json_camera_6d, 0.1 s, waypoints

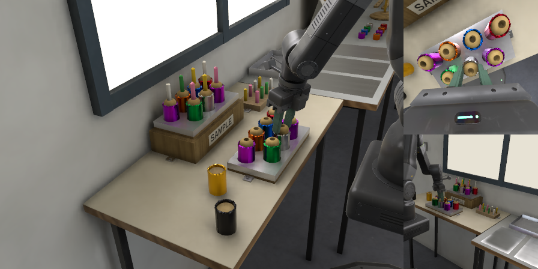R 217 -24 1036, -5 78 63, 78 -36 51, 34. Base. Camera 607, -7 -86 -50
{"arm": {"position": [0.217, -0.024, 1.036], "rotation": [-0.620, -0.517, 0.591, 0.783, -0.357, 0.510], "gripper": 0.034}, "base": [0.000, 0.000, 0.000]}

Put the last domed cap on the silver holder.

{"arm": {"position": [0.217, -0.019, 1.038], "rotation": [-0.623, -0.517, 0.587, 0.780, -0.354, 0.516], "gripper": 0.026}, "base": [0.000, 0.000, 0.001]}
